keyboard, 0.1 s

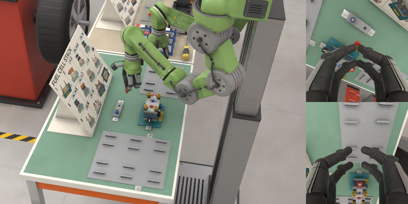R 75 1168 1563, 0 100 0, 100 0 -9, 17, tips 19 -17 147, 18 16 147, -18 17 146, -18 -17 147. L -35 1162 1371, 0 100 0, -38 0 93, 1, tips 18 8 147, 18 -9 148, -18 -5 146, -18 7 146. Base. Camera 1296, 3 67 74, 100 -5 0

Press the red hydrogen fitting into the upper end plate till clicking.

R> x1 L> d17 s5 q10 j1 x1
